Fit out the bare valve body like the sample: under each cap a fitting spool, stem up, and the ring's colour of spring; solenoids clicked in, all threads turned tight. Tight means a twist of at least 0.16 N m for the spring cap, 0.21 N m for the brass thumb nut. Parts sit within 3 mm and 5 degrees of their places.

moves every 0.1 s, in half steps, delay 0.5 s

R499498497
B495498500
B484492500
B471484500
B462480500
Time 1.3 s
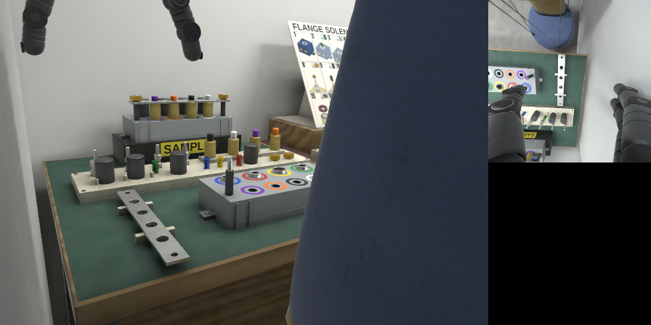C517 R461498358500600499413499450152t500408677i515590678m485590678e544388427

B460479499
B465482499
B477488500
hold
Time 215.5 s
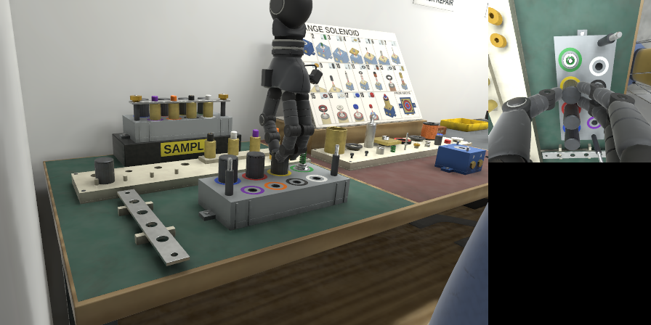C517 R520545419500600499542499409024t500477676i515522678m485525678e612408449

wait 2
Rt500515494i500489496m500487496
R499498497500504500500t500506498i500496499m500495499
Rt500499500i500501500m500501500
R498498495503504499500t500498500i500502500m500502500
Rt500497500i500503500m500503500
Rt500496500i500504500m500504500
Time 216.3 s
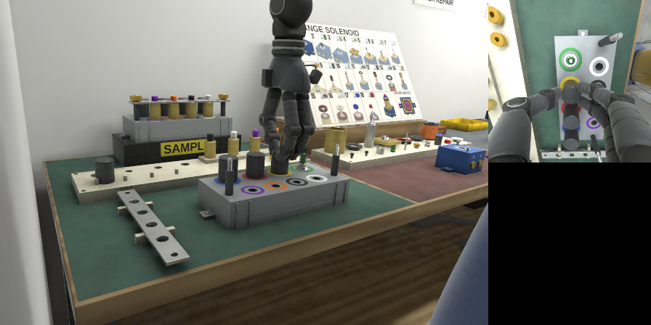C517 R520545419500600499543499410024t500477676i515522678m485525678e612408449

Rt500494500i500507500m500504500
Rm500502500
R501498498t500497500i500504500
Ri500501500
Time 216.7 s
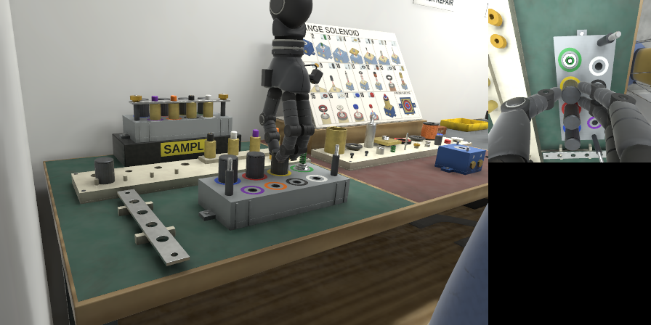C517 R520545418500600500541500409029t500474676i515524678m485527678e611408449

R499496497
R497478496
R493460496500498500500
R462460496500490500500
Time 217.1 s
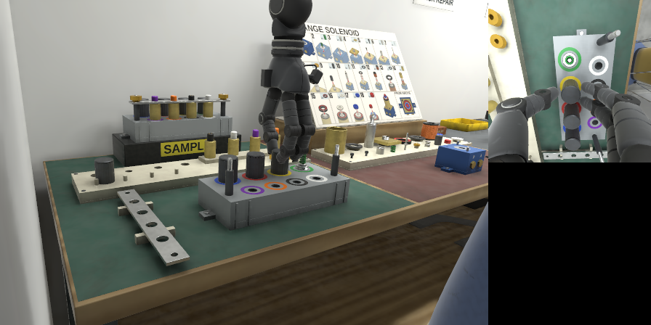C517 R520545418500600500541500409039t500468676i515530678m485530678e611408449

R425470493500480500500e442486481
R395484493500468500500e412490475
R380494492500458500500e397498472
R375500490500454500500e391502466
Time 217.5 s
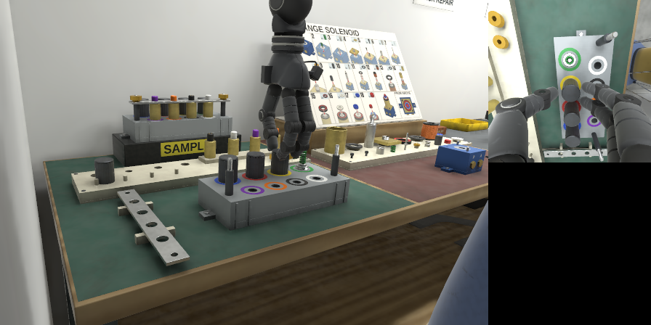C517 R520542418500600500541500409040t500468676i515531678m485530678e612407448

R378498491502452501500e394504461
R378498491501452503500e398506458
R376498492501452503500e397506451
R376498492501452503500e397510447
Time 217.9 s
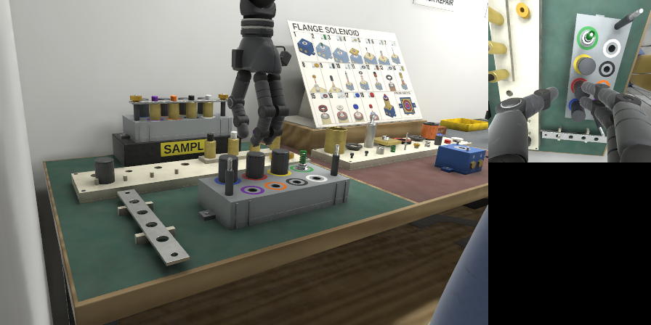C517 R502537418501600499558499418040t500468676i515531678m485530678e600403444

R375498490501452503500e399514443
R377500490501452503500e398516436
R380502492501454503500e402522433
R395516493501460503500
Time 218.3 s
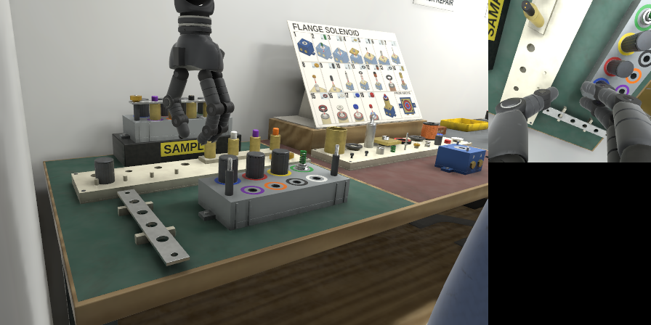C517 R474537417501600499583499445040t500468676i515531678m485530678e575404434

R421534495503468504500e428546465
R456536498503480504500e460552500
R488530498501492503500e485544517
R502516501
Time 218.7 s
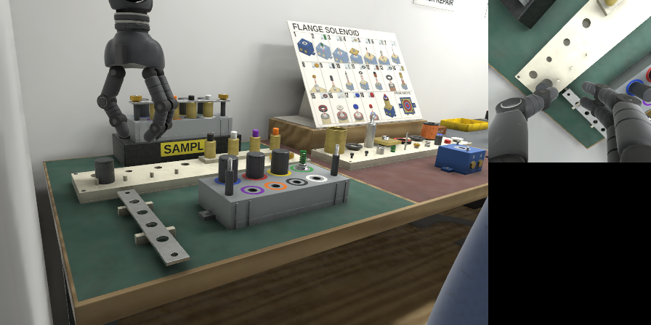C517 R447537416501600499598499479040t500468676i515531678m485530678e552405421

hold
hold
R502498496
hold
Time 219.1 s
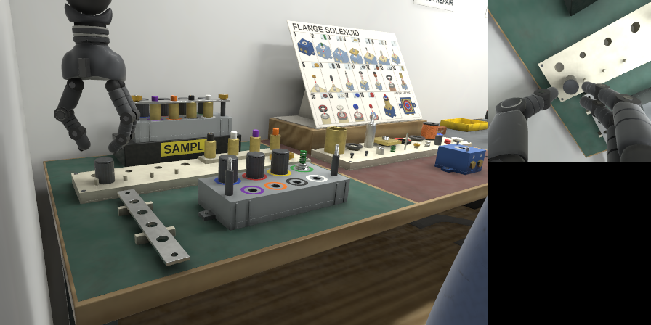C517 R432544415501600500600499499040t500468676i515531678m485530678e536414413

hold
hold
hold
hold
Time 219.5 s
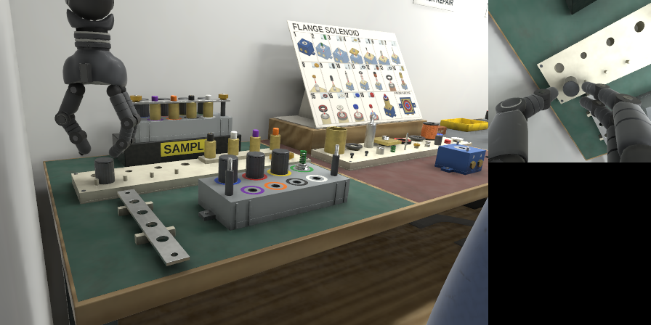C517 R432545415500600500600500500040t500468676i515531678m485530678e536416414

R503498499
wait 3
R501512498
R501528498
R501528498
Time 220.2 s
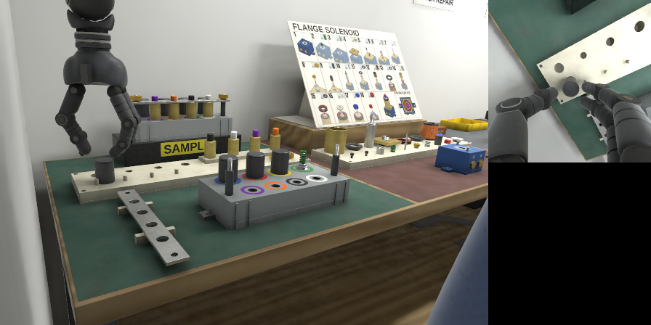C517 R432545415500600500600500499040t500468676i515531678m485530678e537416414

R501518498
R501508498
hold
hold
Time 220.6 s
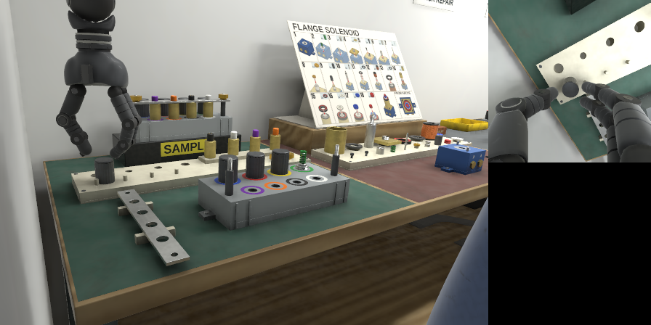C517 R432546415500600500600500499040t500468676i515531678m485530678e537417415

Rt500504500i500496500m500496500
R499498497t500505500i500495500m500495500
hold
Rt500505500i500495500m500495500
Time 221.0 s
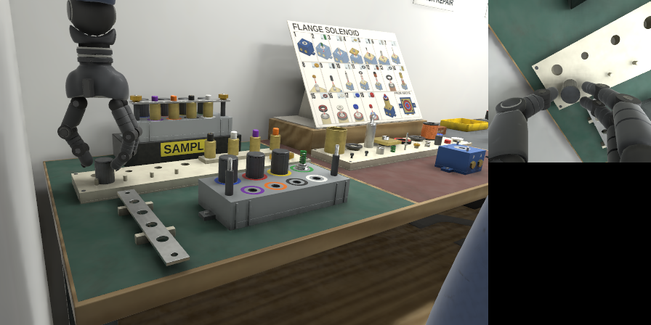C517 R432551416500600500600500499040t500468676i515531678m485530678e536420416

Rt500505500i500495500m500495500
Rt500501500m500499500
Rt500501500i500499500m500499500
R501494498t500506498i500496499m500495499
R501474498t500513496i500493497m500491497
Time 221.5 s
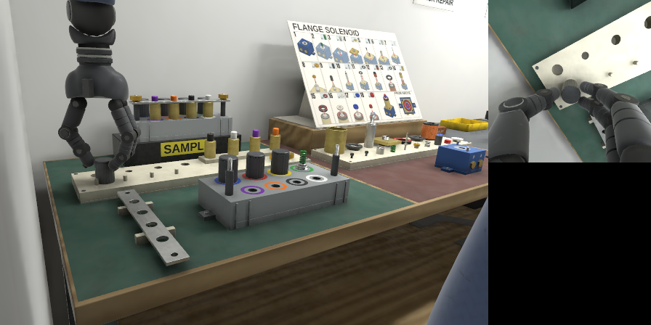C517 R432551416500600500600500499032t500472676i515527678m485526678e535420416

R504448497500498500500t500511496
R510418498500490500500t500511496i500492497m500491497
R522396500500478500500i500492498
R546396503501464498500t500511496i500491498m500490497
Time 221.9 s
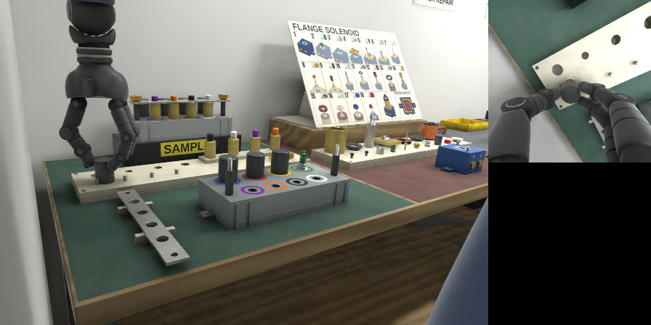C517 R432551416500600500600500499029t500473677i515524678m485525678e535420416

R571408505501450498500t500513496i500490498m500489497
R594436510499442497500t500514495i500489497m500488496e580420501
R611462512499440497500e588430509
R615482512499440497500e591444515
